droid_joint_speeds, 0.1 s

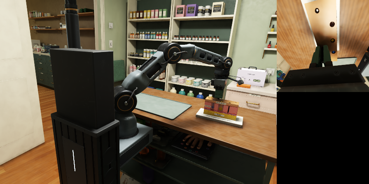R joints 36 41 64 -1 74 51, 514 -321 134, 0 -4 -100, -100 -6 0, 8. Torso joints 430. Base. Camera -560 -492 432, 79 54 -28, 57 -82 3

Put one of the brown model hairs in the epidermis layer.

[-0.01, 0.01, -0.01, -0.01, 0.00, 0.02, 0.72, 0.000, 0.000, 0.000, 0.00]
